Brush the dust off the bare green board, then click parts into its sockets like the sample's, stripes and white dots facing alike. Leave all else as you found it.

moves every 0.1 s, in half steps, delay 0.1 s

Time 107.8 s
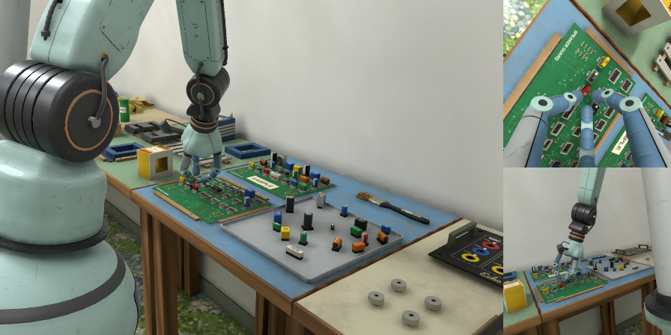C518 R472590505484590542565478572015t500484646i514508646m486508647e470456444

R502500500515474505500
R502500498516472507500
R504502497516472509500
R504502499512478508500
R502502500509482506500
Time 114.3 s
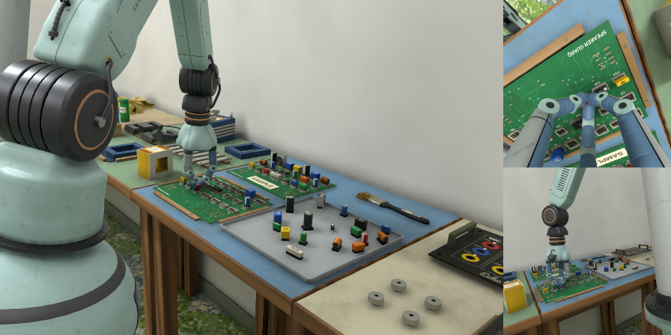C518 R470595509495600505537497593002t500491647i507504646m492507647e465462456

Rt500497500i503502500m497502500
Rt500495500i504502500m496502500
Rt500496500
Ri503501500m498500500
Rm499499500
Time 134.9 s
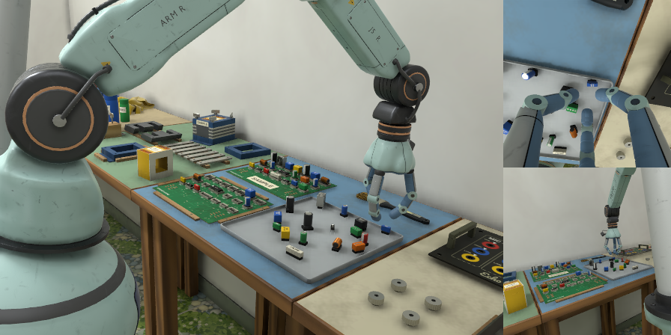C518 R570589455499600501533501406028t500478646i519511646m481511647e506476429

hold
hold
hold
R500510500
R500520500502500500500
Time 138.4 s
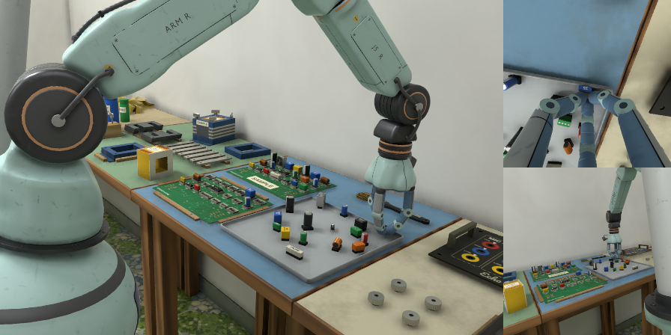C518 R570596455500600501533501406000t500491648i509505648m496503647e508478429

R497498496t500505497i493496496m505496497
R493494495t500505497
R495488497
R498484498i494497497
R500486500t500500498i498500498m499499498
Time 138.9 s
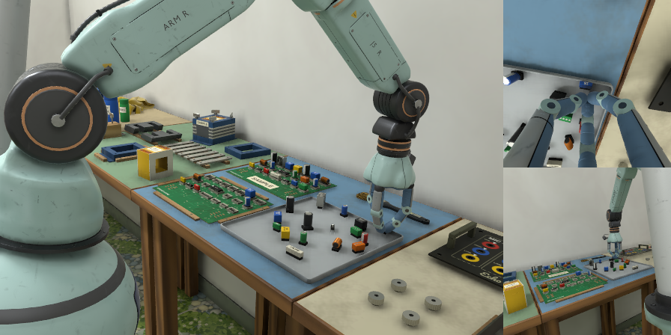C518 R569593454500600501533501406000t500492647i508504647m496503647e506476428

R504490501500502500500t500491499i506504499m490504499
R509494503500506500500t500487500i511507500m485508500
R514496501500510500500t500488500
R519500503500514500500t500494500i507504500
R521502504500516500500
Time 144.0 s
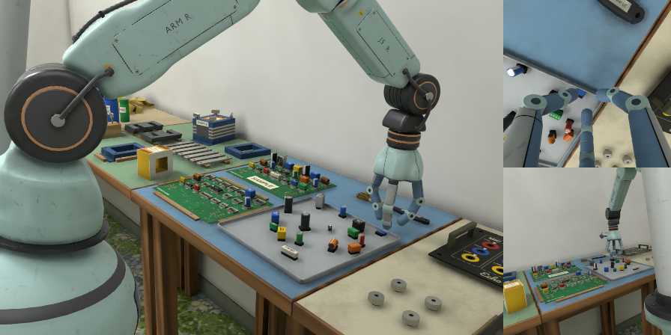C518 R572591455498600501559502419030t500477646i519512646m480511647e508479429

R497500505500470500500
R496500503498470500500
R496500503498468502500
R499500504500468502500
R499500504500468502500
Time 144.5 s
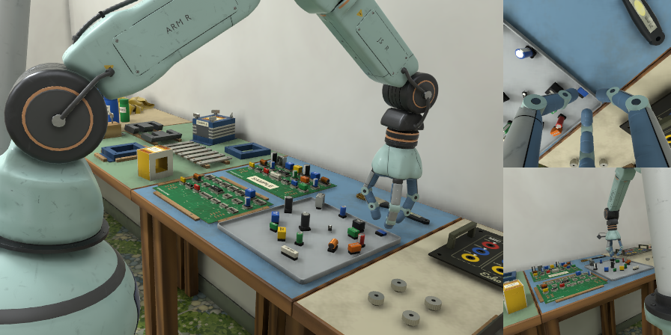C518 R572591456497600499580502440030t500477646i519512646m480511647e508479430

R497500505498470502500
R497500505498474500500
R498500502500480500500
R500500500500490500500
hold
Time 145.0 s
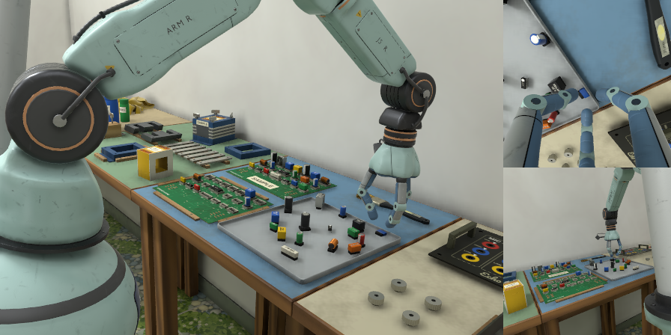C518 R571591457496600498592503461030t500477646i519512646m480511647e508479431

hold
R498512502500498502500
R498524502
R500528502
R500526500
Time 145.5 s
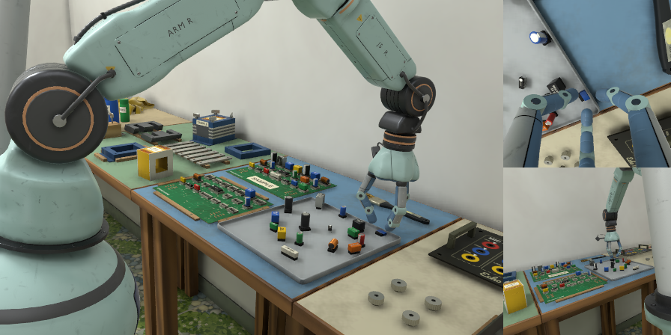C518 R571594457495600498592503462030t500477646i519512646m480511647e509482431

hold
R500504500
Rt500505500i497497500m505498500
hold
Rt500505500i496497500m505498500
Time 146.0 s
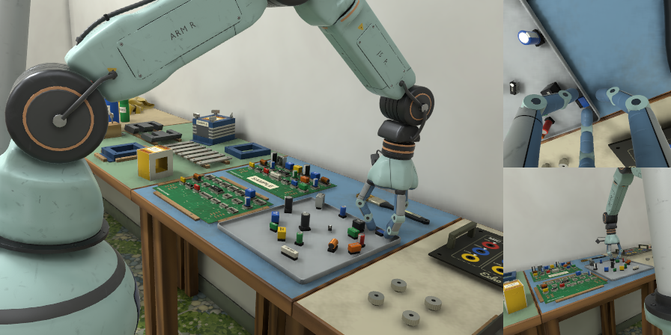C518 R571597457496600498592503462026t500479646i518511646m482510647e510483432

R500502500t500501500i499500500m501499499
Rt500504498i495497498m505497497
hold
Rt500503499
Rm504497499
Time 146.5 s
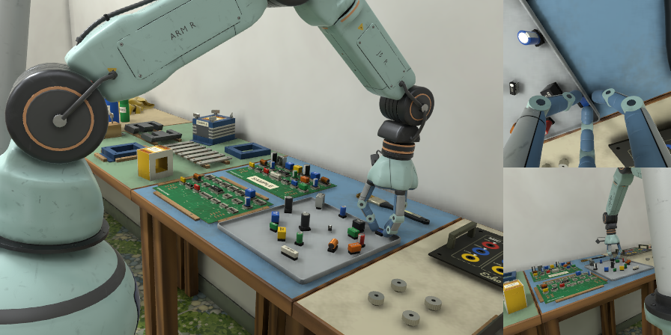C518 R571597457495600498592503462016t500483646i513507645m486509645e510483432

hold
hold
Rt500503499
R500502500
hold
R500504500
hold
R500504500
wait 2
R500500500
R500498500
R500498498
R498496498
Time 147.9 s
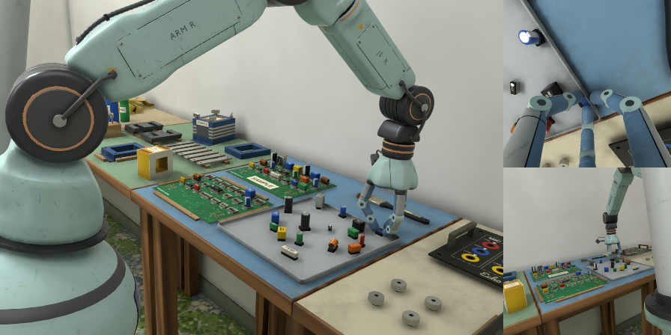C518 R571597457495600498592503462014t500484646i512507645m487508646e510483432

R498494498i499500500m502497499
R500494500m502498499
R500494500
Rt500498502i503501502m497502502
hold
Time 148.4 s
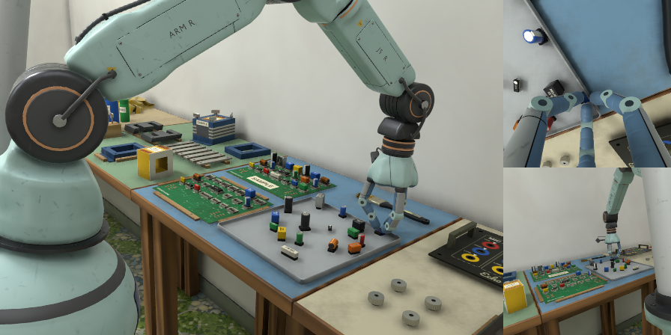C518 R571595457496600498592503462010t500486645i511507645m490505645e509482431

Rt500498501
hold
R500498500
R500486500
R500474500500498500500
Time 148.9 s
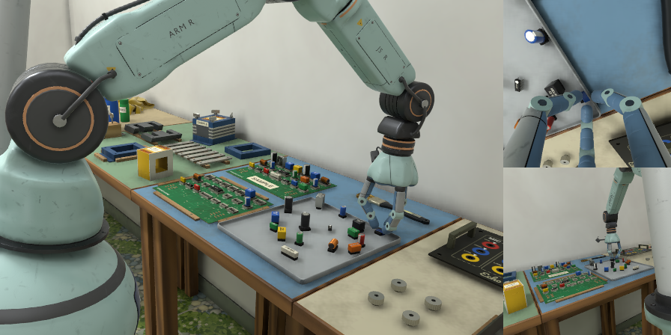C518 R571594457496600498592503462016t500484647i514508646m486507647e509481431

R500472498500492500500
R498474498500484498500
R496484499500474498500
R496492499502464500500
R495498497502460500500
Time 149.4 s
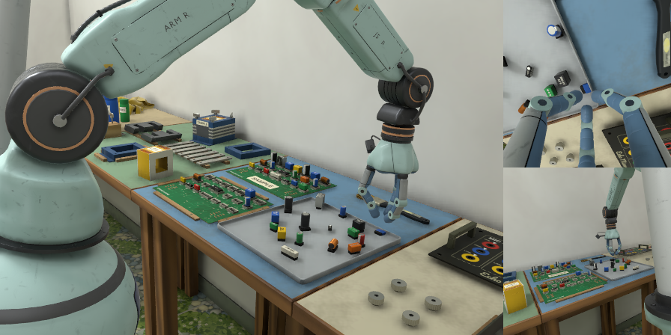C518 R570589457497600497598502481016t500484647i514508646m486507647e506477430

R495500495502460500500
R493498497502460500500
R493498497502460498500
R493498497502460498500
R495498497502462500500
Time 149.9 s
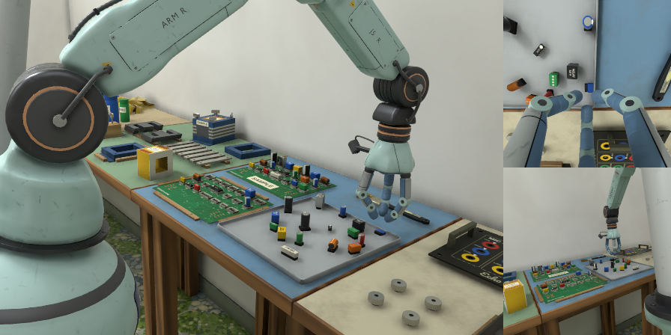C518 R568588456500600498598501519016t500484647i514508646m486507647e505474429

R495498497502462500500
R493498497502460500500
R493498497502460500500
R495498495502462500500
R495498497502470500500
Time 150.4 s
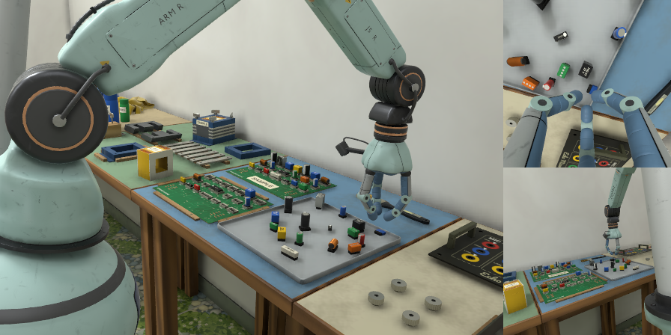C518 R567588455501600500585500553016t500484647i514508646m486507647e503472428

R498498498500478500500
R500500498500488500500
hold
R500500500
hold
Ri500501500m499501500
Rt500491503i508505503m491505503
Rt500472507i518511505m476514506
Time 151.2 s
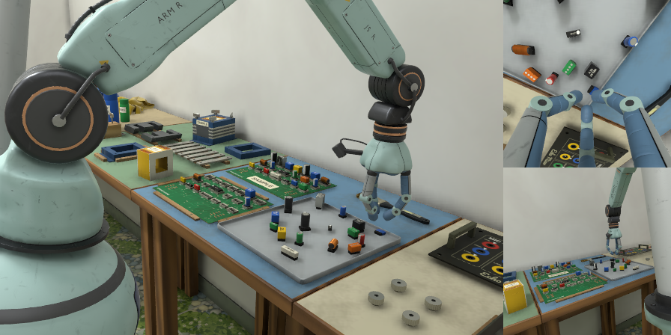C518 R566588454501600501579499562017t500483647i514508646m486508647e503472428

Rt500450504i540523505m456526504
Rt500452499i543525500m453527497
hold
Rt500482495i520511495m482511494
Rt500489497i513507496m492505497
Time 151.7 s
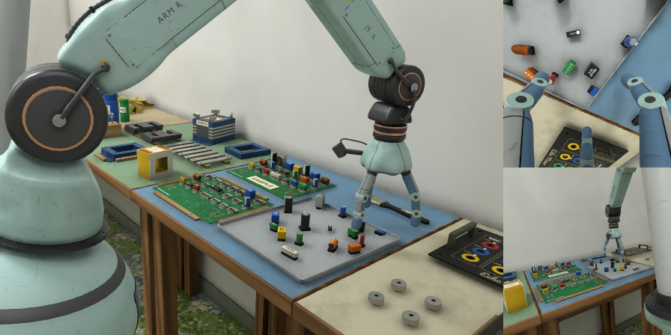C518 R566588454501600501579499562129t500427650i561535650m435537649e503472428

Rt500494498
Rt500497499
Rt500501499i500500499m502499500
Rt500512499i490495499m510494500
R500502500m510494500
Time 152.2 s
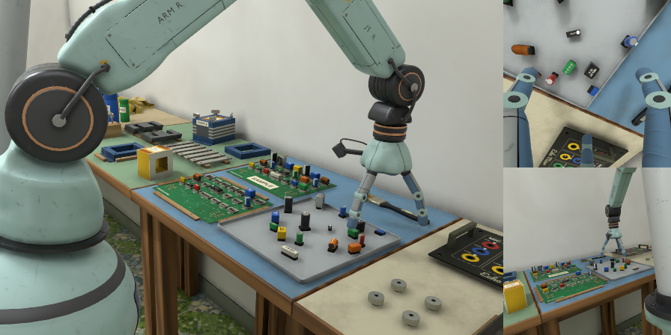C518 R566588454501600501579499562142t500420647i569540647m431540647e503472428

R498504500500500502500t500511499i491495499m509495499
Rt500507500i491495500m509495500
R500502500t500505500i490494500m510494500
R500502500t500505500i490494500m510494500
R500502500t500505500i490494500m510494500
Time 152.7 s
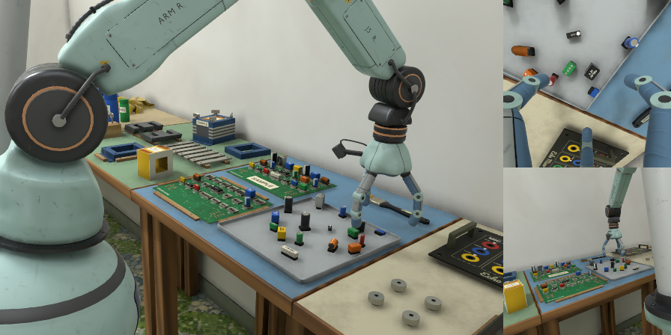C518 R566588454500600501579500562108t500436647i553531647m447530647e504472428

R500502500t500507500i490494500m510494500
R500502500t500508500i490494500m510494500
R498502500t500509500i490494496m510494496
R498504500t500509500i490494492m510494491
R500504500t500509500i488493487m512493487
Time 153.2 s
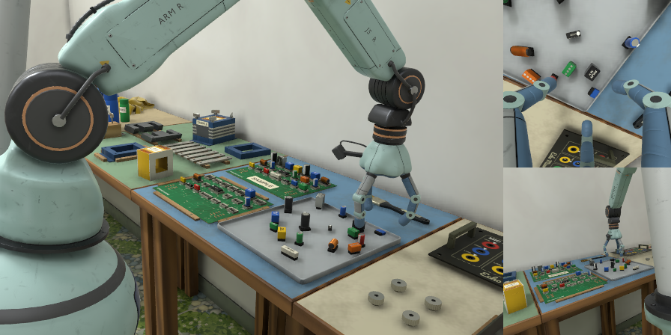C518 R566589454500600501579500562076t500447647i537522645m463521645e504473428

R500504500t500511496i490494490m510494490
R500504500t500512492i490494494m510495494
R500506500t500512489i492496498m507496498
R500506500t500512490i496498499m505497499
R500506500t500510493i497498499
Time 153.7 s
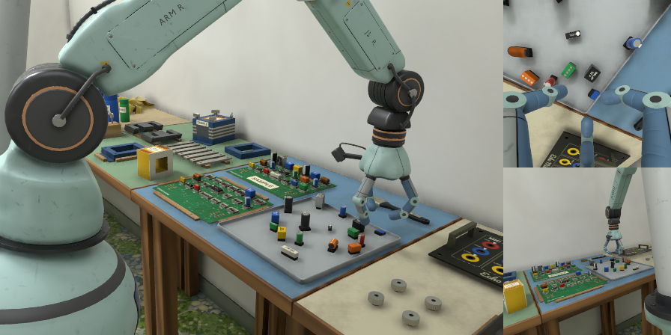C518 R566590454500600501579500562041t500465637i522513633m478513633e504473429

R500506500t500507497
R500506500t500505499i499499500
R500506500t500494503i498499499m502499499
R500508500t500492503i500500501m501500500
R500508500t500503499i500501500
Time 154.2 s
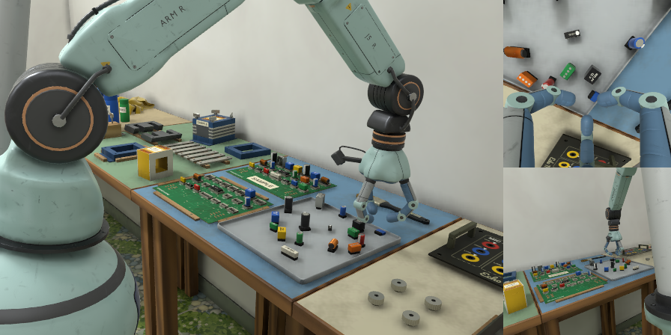C518 R566592454500600501579500562034t500471634i520511632m480512632e505474429

R500506500i501500500m499500500
R500504500
R500504500
hold
hold
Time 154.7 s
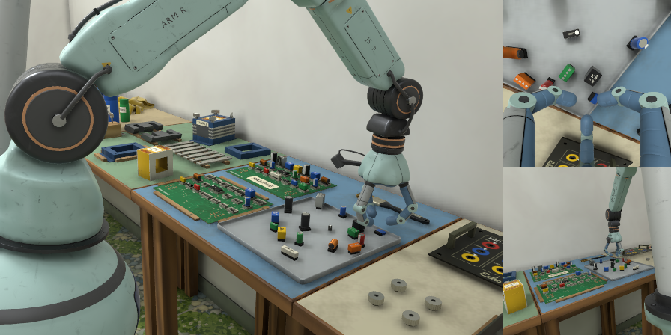C518 R566593454500600501579500562032t500476632i521511632m479512632e505475429

R500510500t500501500i498500500m502500500
R500520500498502500500t500501499i498499499m502499499
R500524500t500503499i495498498m505498498
R500522500t500501500i499499500m501499500
R500518500t500502500i497498499m503498499
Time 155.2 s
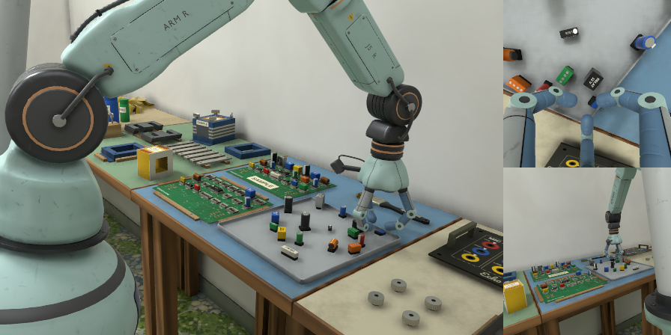C518 R566597454499600500579501561026t500478632i518510631m482510631e507478430

R502512500t500500501i502501502m498501502
R500506500i502501501
R500502500m498501501
hold
Rt500505500i496498500m504497500
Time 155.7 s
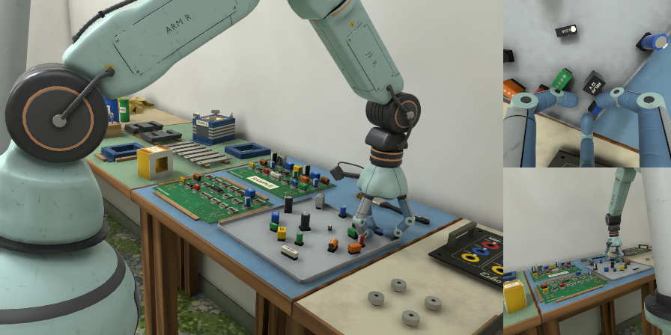C518 R566600454500600500579500561028t500478633i519511633m481511633e508479430

Rm504498500
Rt500505500i496498500m504498500
Rt500500499i499499499m502499499
Rt500502499i496498498m504498498
Rt500500499i499499499m501499499
